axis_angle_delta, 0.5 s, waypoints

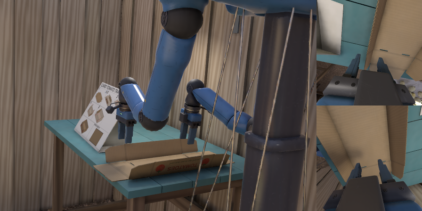R 458 -85 111, 12 2 -99, 99 1 12, 51. L 572 152 99, 3 0 -100, -100 -8 -3, 52. Base. Camera -868 796 527, 86 -48 -17, -47 -88 7

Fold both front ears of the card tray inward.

right position: 13.0 -10.9 -1.0; rotation: -0.08 0.90 -0.43 4.0
left position: -0.1 4.7 0.1; rotation: 0.09 -0.73 0.68 2.4
base: 0.0 0.0 0.0
